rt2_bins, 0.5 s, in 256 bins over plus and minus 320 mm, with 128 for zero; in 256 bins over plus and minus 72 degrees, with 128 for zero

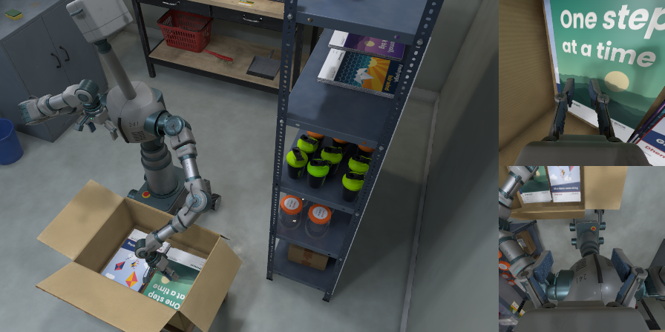R 309 56 1115, 0 0 -100, 0 -100 0, 96. L 522 396 525, -1 52 -85, 3 -85 -52, 26. Base. Camera 1098 1041 2219, -60 -27 -76, -40 92 0

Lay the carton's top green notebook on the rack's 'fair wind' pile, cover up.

0 128 128 128 128 128 128 0 129 91 122 119 127 128 162 128 128 128
